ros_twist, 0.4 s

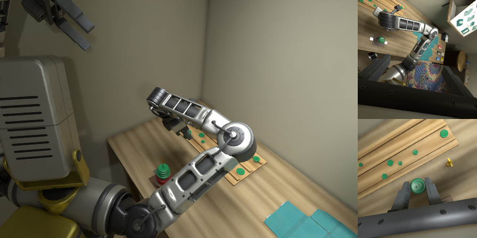R 421 -230 164, 29 -40 -87, -81 -58 -1, 32. L 226 -43 581, 1 -71 -70, -54 -60 59, 110. Base. Camera -180 -378 754, 73 22 -64, 29 -96 0

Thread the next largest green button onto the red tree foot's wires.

right_twist: {linear: {x: -0.187, y: 0.084, z: 0.014}, angular: {x: 0.00, y: 0.00, z: -0.14}}
right_gripper: {position: 0.026}
left_twist: {linear: {x: 0.000, y: 0.000, z: 0.000}, angular: {x: 0.00, y: 0.00, z: 0.00}}
left_gripper: {position: 0.110}
cmd_vel: {linear: {x: 0.000, y: 0.000}, angular: {z: 0.000}}
